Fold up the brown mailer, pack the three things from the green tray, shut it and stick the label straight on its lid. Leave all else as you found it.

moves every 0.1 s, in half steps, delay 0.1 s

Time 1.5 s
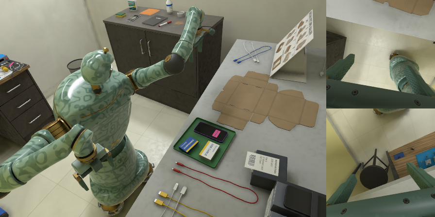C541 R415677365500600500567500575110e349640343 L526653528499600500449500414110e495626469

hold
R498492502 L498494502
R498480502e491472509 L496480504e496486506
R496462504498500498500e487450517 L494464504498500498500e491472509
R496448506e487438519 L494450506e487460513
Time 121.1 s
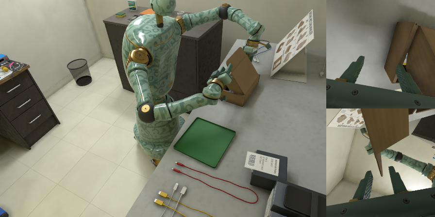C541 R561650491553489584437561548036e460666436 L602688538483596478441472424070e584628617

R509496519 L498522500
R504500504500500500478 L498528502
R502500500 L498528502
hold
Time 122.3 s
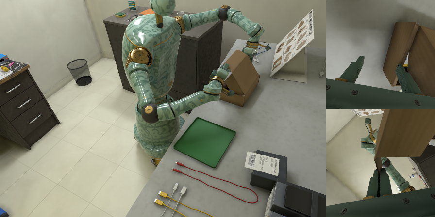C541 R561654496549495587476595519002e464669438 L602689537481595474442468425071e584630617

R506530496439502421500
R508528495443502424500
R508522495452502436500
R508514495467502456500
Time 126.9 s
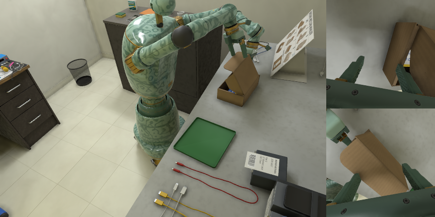C541 R580649509532591474531464412092e507600478 L602689537481595474442468425071e584630617

R487542507484500477500
R494542506487500483500
R502544498494500496500
R506544494502500504500
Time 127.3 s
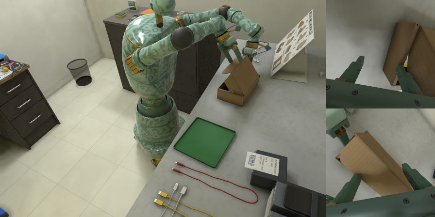C541 R578658511545582464525450417091e506601476 L602689537482595474442468425071e584630617

R507528492504500506500
hold
hold
hold
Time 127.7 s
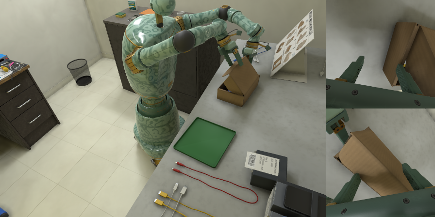C541 R578662510543584466526453416092e508604476 L602689537481595474442468425071e584630617

R504528494505500508500
R507552492511500515500
R511558491515500519500
R511550491517500521500
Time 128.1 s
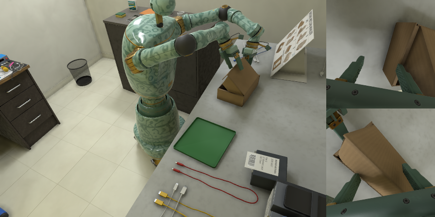C541 R579669509537589471530460413092e509608474 L602689537481595474442468425071e584630617

R506546494516500523500
R504544496516500523500
R502540500520502526500
R502534498524502528513
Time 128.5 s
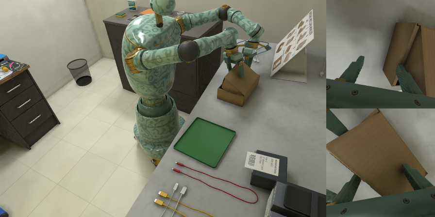C541 R580678508521596482536476410093e512615474 L602689537482595474442469425071e584630617

R498524498522502526500
R496518496519502519500
R492520499515502515500
R490526503513502513500
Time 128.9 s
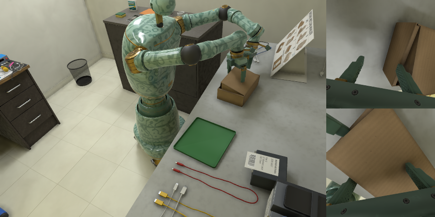C541 R579682508505600494537493408105e515620475 L602689537481595474442468425071e584630617

R492528505509500509500
R494526506
R496516504
hold
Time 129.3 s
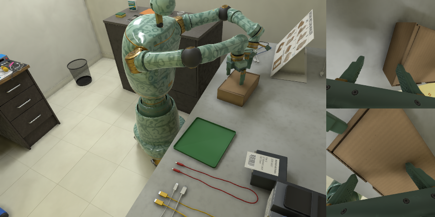C541 R578685509501600499538498407106e515623474 L602689537482595475442469425071e584630617

hold
hold
R498486502 L502494504508502495500
R496456498500504502460 L503468508509510491464
R481424485498522496460 L504454506508542473500
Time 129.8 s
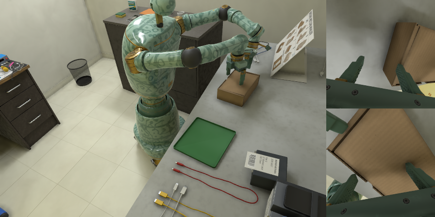C541 R578684509500600499538499407105e515623474 L602688537482595476442470425071e584630617

R456410471497540492460 L502454506509576459500e493464483
R435422455497550490468 L504462504515592457500
R424440446497552490500 L510466505521594459500
R416448442499552490500 L514468505525594464500
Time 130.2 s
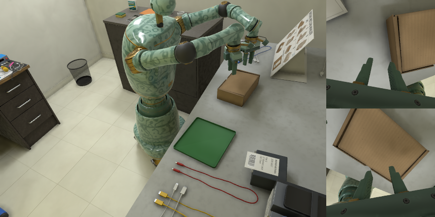C541 R570668503506600497513496401033e506612466 L603679539497599488409493460035e583623614

R414448444499552488500 L514468507528594468500
R412446444499554488500 L516468507536594471500
R418448444501552488500 L518470507540592475500
R429458453501542490500 L520472507546590479500
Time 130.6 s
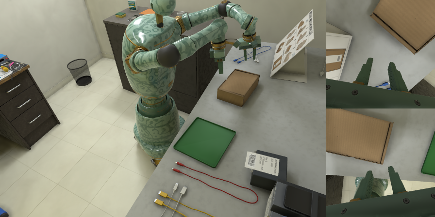C541 R552656491514599492474496404033e487606451 L607672540519598503407517531035e582620609

R446470466501532492500 L521472510551588482500
R471482482500518496500 L523472510555586486500
L522472508559586490500
L522472508565582495500
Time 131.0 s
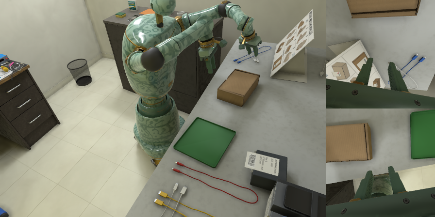C541 R540649483519598490451500413033e474604445 L611666542540590519450504587035e581619603

L521470510568578497500
L521470510572574499500e492490471
L522472508576570501500e488478477
L522470508580566506500e484470473
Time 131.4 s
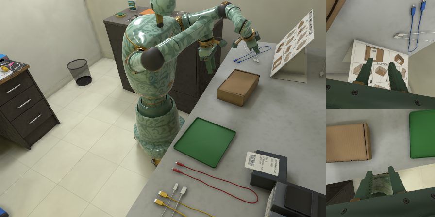C541 R540649483518598489451500413033e474604445 L616659543557576532506457590035e580619598

L521470510580558508500e482466475
L516474507568546509500e485476479
L512482505554532508500e489486483
L506490504530516504500e492488493
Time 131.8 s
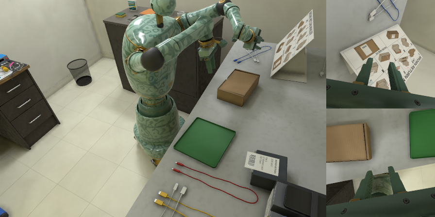C541 R540649483518598489451500413033e474604445 L621653545570558543541419543035e577613593

L502496502
hold
hold
L498500500
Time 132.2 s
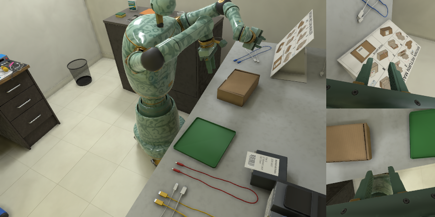C541 R540649483518598489451500413033e474604445 L622652545572553545545415529035e576611591

hold
R498498500
hold
R498498502
R498498502
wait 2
B500500498
B501499491
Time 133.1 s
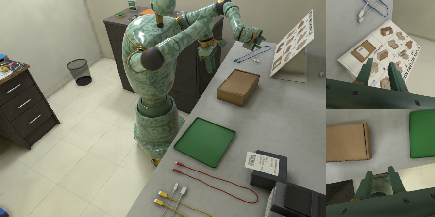C541 R540649483518598489451500413033e474604445 L622652545572553545545415529035e576611591

B501499482
B502498473
B502498463
B503497454
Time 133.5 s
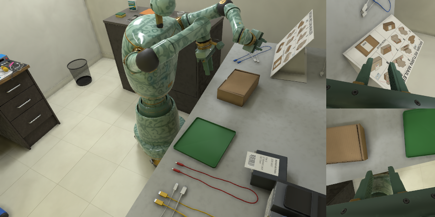C541 R536649478518598488447500415033e467604443 L620652536574553541546415527035e576611584

B503496446
B504496439
B504496433
B504495428
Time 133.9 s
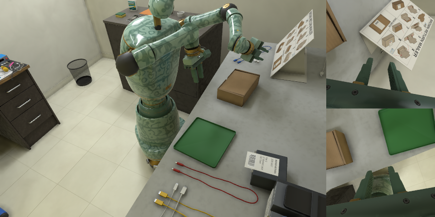C541 R519649464516598486434500425033e446604440 L612652507579553529550415519035e577611562

B505495424
B505495422
B505495420
B505494419
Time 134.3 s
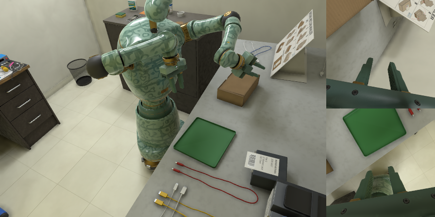C541 R493649448512598483419500442033e417604442 L593652470584553511553415507035e571611532

B505494420
B504495422
B504495425
B504495429
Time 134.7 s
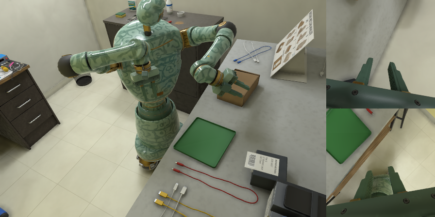C541 R462649439508598480407500463033e386604451 L564652436584553490553415494035e557611501

B504496434
L500500502500502500500 B504496442
B503496449
B503497457
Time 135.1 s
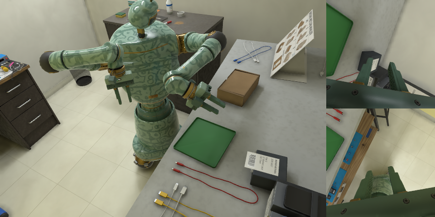C541 R435649437504598479402500482033e363604464 L535652414580553473550415484035e541611479

B502498466
B502499475
L502498502 B501499485
B500499494
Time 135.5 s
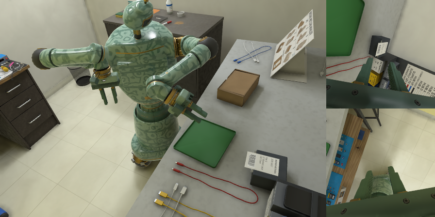C541 R420649439501598479400500493033e352604473 L517652405577553465548415478035e531611469

hold
hold
hold
hold
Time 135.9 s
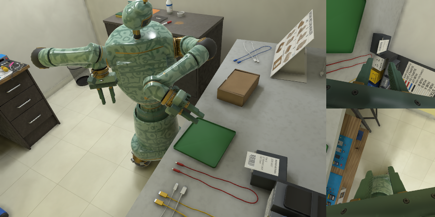C541 R419649439501598479400500494033e351604474 L515652404577553464548415478035e529611468

L502500500
L519512487498500498500
L538526475496500494500
L557538460495500490500
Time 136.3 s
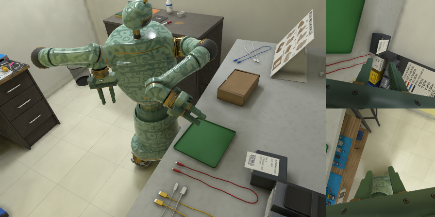C541 R419649439501598479400500494033e351604474 L518654402577552464547415478035e530613468

L570544451495500488500
L574548449495500488500
L574550449493502487500
L574550449493502487500
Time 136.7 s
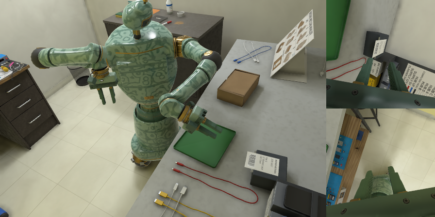C541 R419649439501598479400500494033e351604474 L533664392582544463540410482035e535626465

L572546449493502487500
L559538456495502490500
L542528469495502492500
L521514483
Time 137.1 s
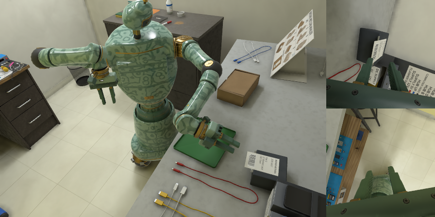C541 R419649439501598479400500494033e351604474 L547674382585536462532407485035e536637464

hold
L500496500
hold
hold
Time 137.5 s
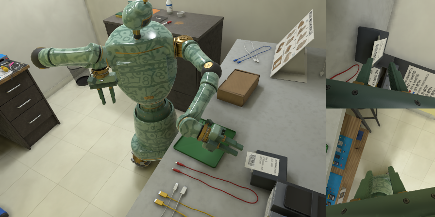C541 R419649439501598479400500494033e351604474 L549675380585534461531406486035e535638464

hold
L498498502
hold
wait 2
L504520498497500490500
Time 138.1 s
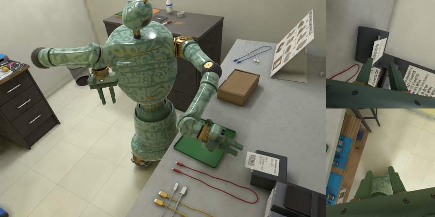C541 R419649439501598479400500494033e351604474 L549675380585534460531406486035e535638464

L510538497491500479500
L516540495491500479500
L521526491493500485500
L527510490495500490500
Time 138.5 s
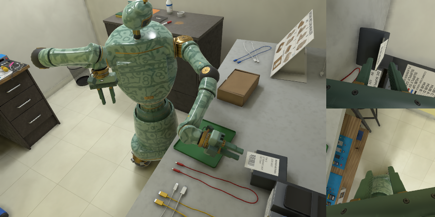C541 R419649439501598479400500494033e351604474 L551681380588523459521403490035e533644463

L529502488
L527500488
L519500491
L510498497
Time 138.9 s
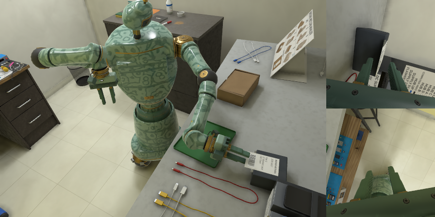C541 R419649439501598479400500494033e351604474 L557683377590518459516402492035e531647463

hold
hold
hold
L500498502498500498466
hold
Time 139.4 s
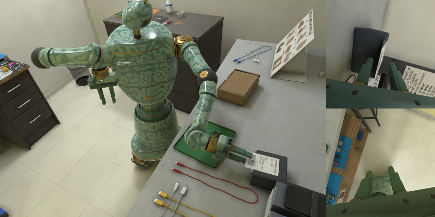C541 R419649439501598479400500494033e351604474 L558683376589518459516402492035e531647463

L500500500500500500500
hold
hold
hold
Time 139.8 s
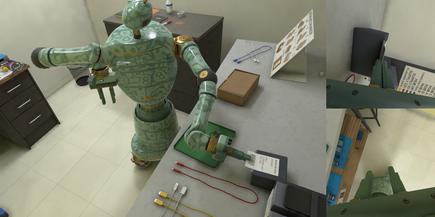C541 R419649439501598479400500494033e351604474 L558683376590517459515401493000e531648463

L500490500
L498478502
L496462502e508472501
L494448504e510462501
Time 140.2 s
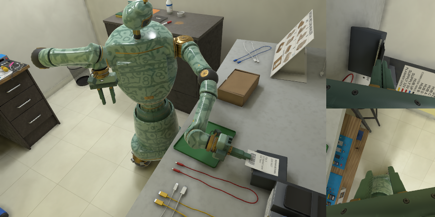C541 R419649439501598479400500494033e351604474 L558680376589517459516402492000e532646463

L491428507
L483414513
L460422525500500502500
L439442542502500502500
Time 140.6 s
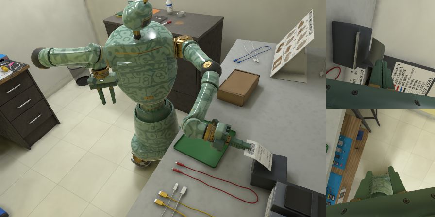C541 R419649439501598479400500494033e351604474 L555664378589518459516402493000e535637464

L424462551504498504500
L420474552503498508500e492474501
L416480554503498508500e480470499
L414480556503498508500e466454498
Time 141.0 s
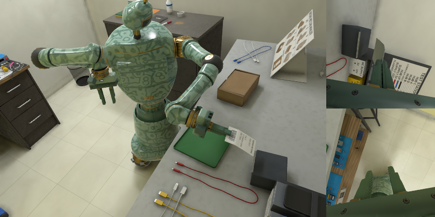C541 R419649439501598479400500494033e351604474 L538657388588523458520403490000e536630465

L414480556503498508500e452434501
L418480554505498508500e437420506
L432482547e443430510
L449488536504496506500
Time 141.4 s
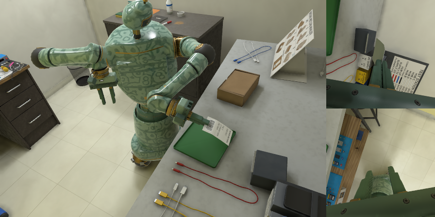C541 R419649439501598479400500494033e351604474 L520653400587529459526404487000e528617466

L472496520
hold
L500498502
hold
